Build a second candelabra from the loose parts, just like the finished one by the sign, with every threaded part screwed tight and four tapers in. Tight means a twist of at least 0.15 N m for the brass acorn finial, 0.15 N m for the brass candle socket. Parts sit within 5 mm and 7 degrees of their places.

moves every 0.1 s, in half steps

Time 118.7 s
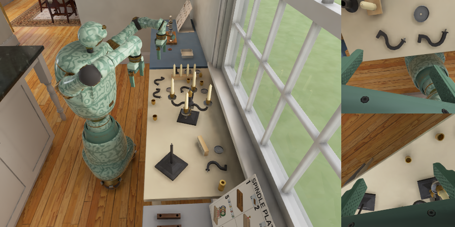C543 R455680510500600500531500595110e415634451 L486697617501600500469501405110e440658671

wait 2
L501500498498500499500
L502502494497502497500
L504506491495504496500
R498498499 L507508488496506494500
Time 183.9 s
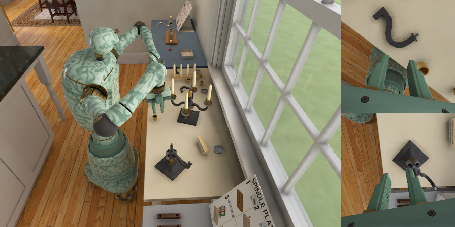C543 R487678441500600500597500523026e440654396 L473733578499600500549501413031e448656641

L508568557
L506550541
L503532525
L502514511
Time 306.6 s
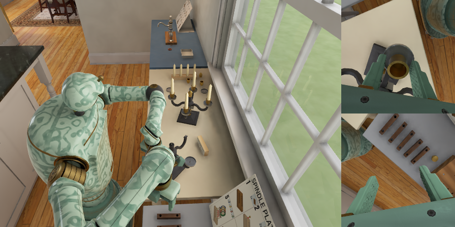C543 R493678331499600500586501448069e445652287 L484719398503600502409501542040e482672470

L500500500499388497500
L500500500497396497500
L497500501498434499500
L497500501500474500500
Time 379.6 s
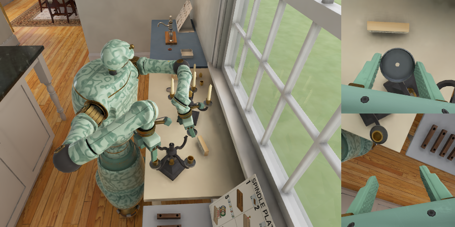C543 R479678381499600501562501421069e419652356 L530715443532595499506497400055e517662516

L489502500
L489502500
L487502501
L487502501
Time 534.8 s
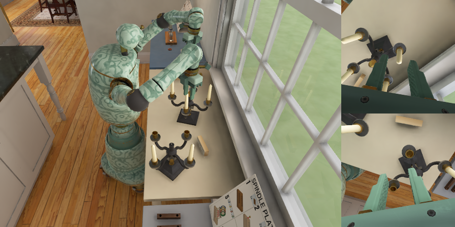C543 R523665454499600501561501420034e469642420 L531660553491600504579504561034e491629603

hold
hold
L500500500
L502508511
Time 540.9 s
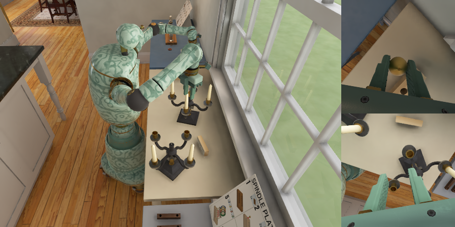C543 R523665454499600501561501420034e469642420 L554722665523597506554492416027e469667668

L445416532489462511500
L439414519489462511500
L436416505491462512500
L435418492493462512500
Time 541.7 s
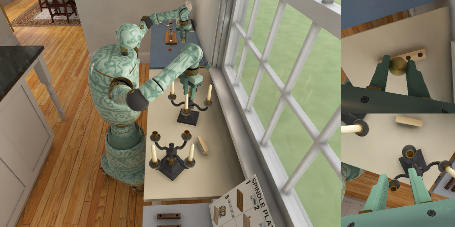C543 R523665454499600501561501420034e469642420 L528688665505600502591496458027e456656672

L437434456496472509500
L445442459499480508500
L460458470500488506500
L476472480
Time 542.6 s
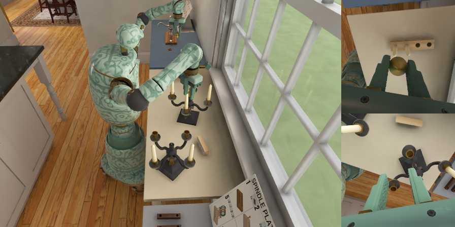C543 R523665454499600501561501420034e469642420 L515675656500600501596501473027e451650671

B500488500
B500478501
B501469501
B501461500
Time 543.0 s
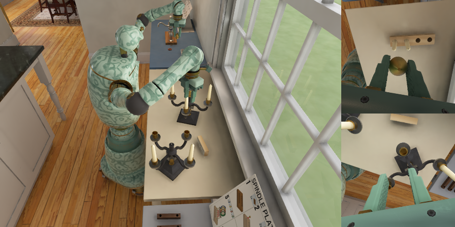C543 R524665446499600500561501421034e470642411 L515675648500600501596500473027e451650663

B501455500
B501449501
B501444501
B501440501
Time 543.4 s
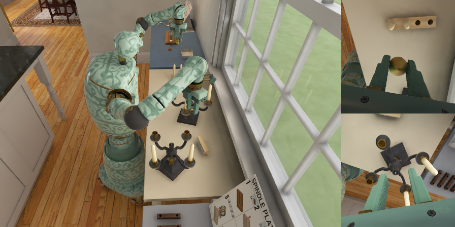C543 R525665425499600500561501421034e471642390 L516675626500600501596501474027e452650641

B501439501
B501439500
B501439500
B501441501
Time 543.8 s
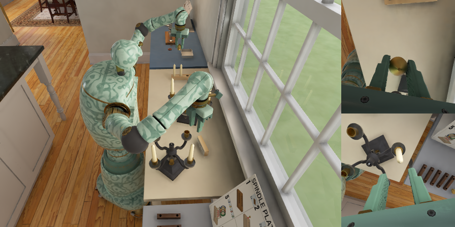C543 R527665399499600501561501421034e473642364 L518675600500600501596501474027e454650616

B501445501
B501451501
B501458500
B501465500
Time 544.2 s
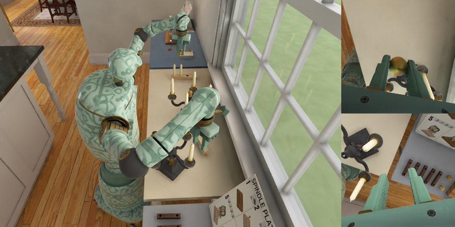C543 R529665378499600501561501421034e475642343 L519675579500600501597501474027e455650594

B500474500
B500482501
hold
hold
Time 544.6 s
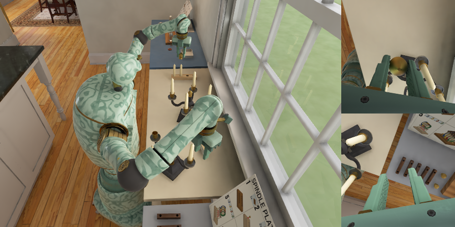C543 R529665370499600501561501421034e476642335 L519675571500600501597501474027e455650586

hold
hold
hold
hold
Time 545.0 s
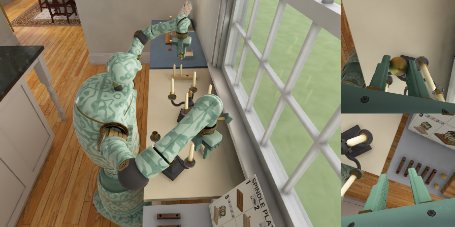C543 R529665370499600501561501421034e476642335 L519675571500600501597501474027e455650587

hold
L496498488
L495498468
L491498441500496500500
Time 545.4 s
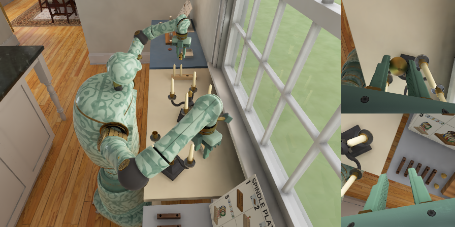C543 R529665371499600501561501421034e476642335 L519675569500600501597501474027e455650587

L489498418499490502500
L486498402499480504500
L484498393498472506500
L483498388500466506500
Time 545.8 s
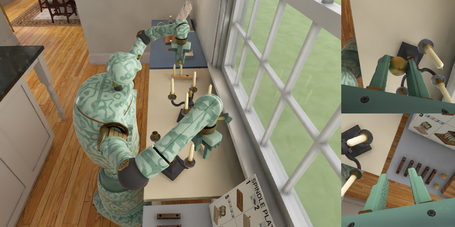C543 R529665371499600500561501421034e476642336 L516675549497600501599503487027e461649584

L483498388500460506500
L482498390500458506500
L482498390502456507500
L483498388502456507500
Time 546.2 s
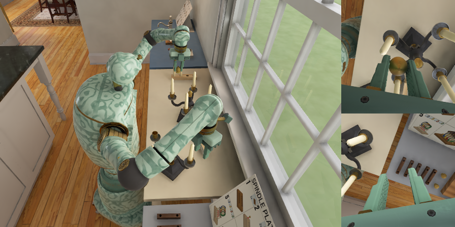C543 R529665371499600500561501421034e476642336 L513675526493600502598507517027e473647577

L483498388502458507500
L483498388502458507500e577508440
L483498388502456507500e578512432
L483500388503456508500e575512422
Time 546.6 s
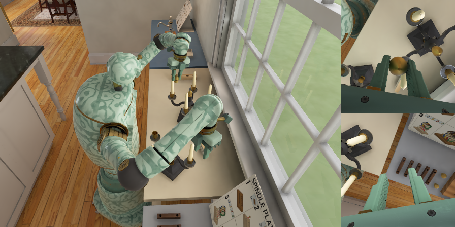C543 R529665371499600500561501421034e476642336 L509675503488599501588510547027e489647564

L483498388503458508500
L483498388503458508500
L485498389506458507500
L485500389506458507500
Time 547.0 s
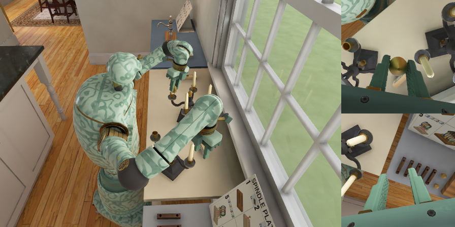C543 R529665371499600500561501421034e476642336 L506675479482598501569512572027e502649545

L483502388506458507500
L483504388506456507500e534522395
L483508388508456507500
L483512388508458507500
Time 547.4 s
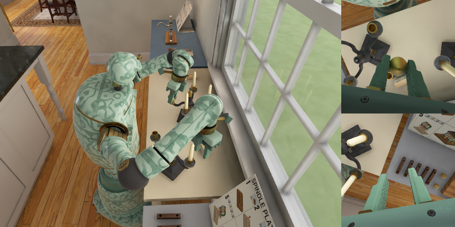C543 R529665371499600500561501421034e476642335 L502676456477597500543510590027e509652522

L484518391508458507500
L485524394508458507500
L484534397510460508500
L487550411509462505500
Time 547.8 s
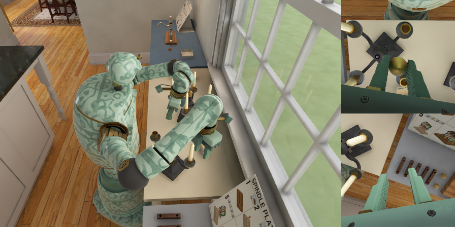C543 R529665371499600500561501421034e476642335 L499681433471596500514505599027e509656501

L490566427507466505500
L493578452505476504500
L496580473504486501500
L498564489502492501500
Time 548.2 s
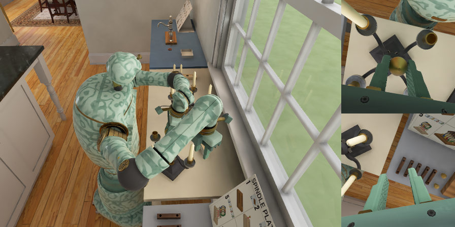C543 R529665370499600501561501421034e476642335 L497697422469595499496500600027e509668492

L500542496
L498520499
hold
hold
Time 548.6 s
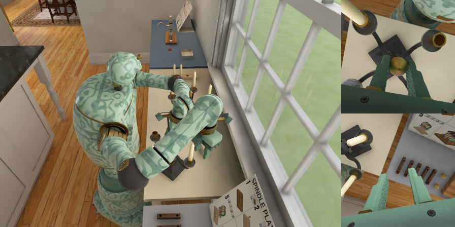C543 R529665370499600501561501421034e476642335 L497703422469595498494500600027e510673492

hold
L500498500
L502500501
L504500501
L504502500
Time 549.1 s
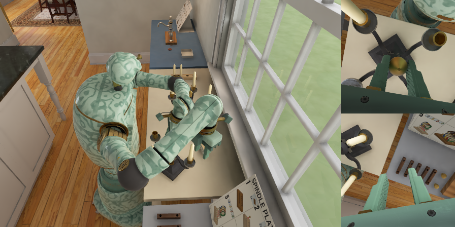C543 R529665370499600501561501421034e476642335 L497703422469595498494500600027e510672492

L507502498
L507504498
L509504499
L509504499
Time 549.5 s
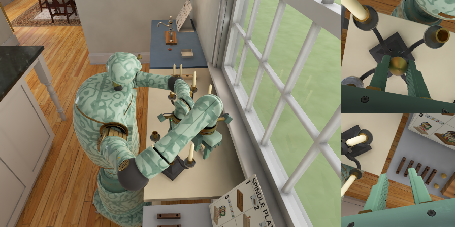C543 R529665370499600501561501421034e476642335 L499704421469595498494500600027e510672492

L509504499
L509504499
L507504498
L506504500
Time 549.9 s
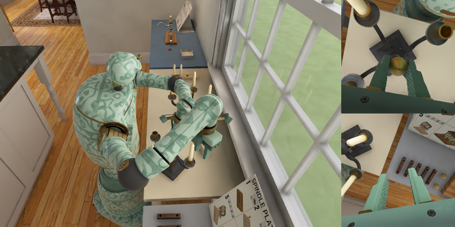C543 R529665370499600501561501421034e476642335 L501705421469595498495500600027e510673491

L504506500
L502508501
L500510500
L499510502
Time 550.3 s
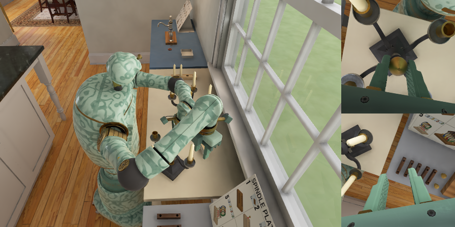C543 R529665370499600501561501421034e476642335 L502707421469595498494500600027e510674492

L497510501
L498510499
L499510502
L499508502
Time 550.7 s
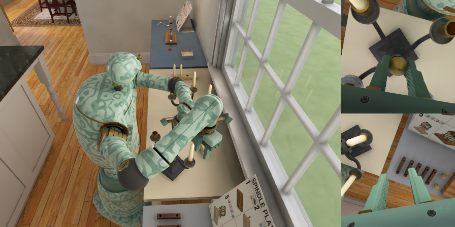C543 R529665370499600501561501421034e476642335 L502709421469595498494500600027e510675492

L499506502502500501500
hold
L499508502
L499498502
hold
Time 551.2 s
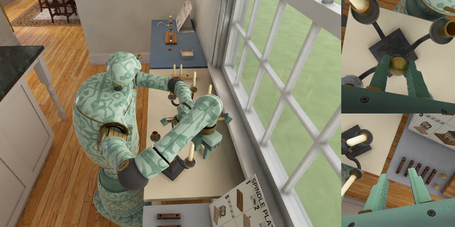C543 R529665370499600501561501421034e476642335 L502709421468595498494500600027e510675492

hold
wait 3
L499500502501500498517
hold
hold
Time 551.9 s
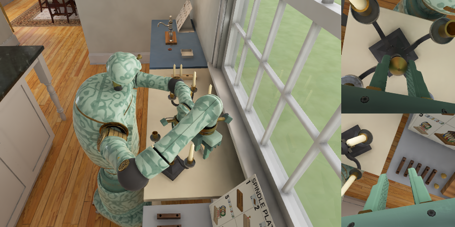C543 R529665370499600501561501421034e476642335 L502709421469595498494500600027e510675492

L499500502502500501500
hold
hold
L498498499501500498500
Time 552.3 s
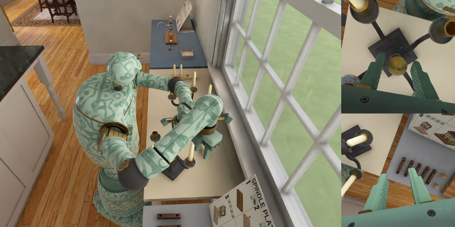C543 R529665371499600501561501421034e476642335 L502710421469595499494499600044e510675492

L498498499500500496500
L500500500500500489500
L501500503500500483500
L501498503502500477500
